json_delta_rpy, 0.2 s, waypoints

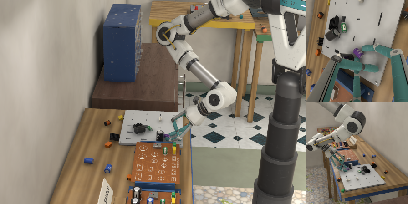R 287 -358 17, 27 -64 -72, -28 66 -69, 44, tips 0 46 164, 17 9 199, -17 9 199. Base. Camera 1498 844 1033, -61 -65 -45, -74 67 2

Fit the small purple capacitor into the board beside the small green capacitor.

{"arm": {"position": {"x": 0.5, "y": -0.7, "z": -1.2}, "rotation": {"roll": 0.3, "pitch": -0.1, "yaw": -0.3}, "grip": 0.24, "thumb": {"thumb_x": 0.0, "thumb_y": -0.1, "thumb_z": 0.5}, "index": {"index_x": -6.0, "index_y": -2.8, "index_z": 0.1}, "middle": {"middle_x": 6.0, "middle_y": -2.8, "middle_z": 0.1}}, "base": {"forward": 0.0, "left": -0.2, "turn_left": 0.0}}
